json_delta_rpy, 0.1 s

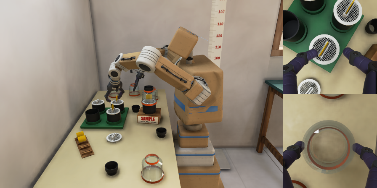R 417 -438 833, 41 2 -91, 4 -100 0, 85, tips 0 -53 146, 0 48 147. L 496 52 939, 18 -42 -89, -85 -53 8, 45, tips 0 32 146, 0 -30 147. Base. Camera 251 1204 1431, 6 -93 -37, -100 -5 -4

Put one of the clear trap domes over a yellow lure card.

{"right": {"position": {"x": 2.5, "y": 8.5, "z": 11.1}, "grip": 0.55}, "left": {"position": {"x": -2.0, "y": 22.3, "z": -4.7}, "rotation": {"roll": 1.3, "pitch": 0.5, "yaw": 5.2}, "grip": 0.51}}
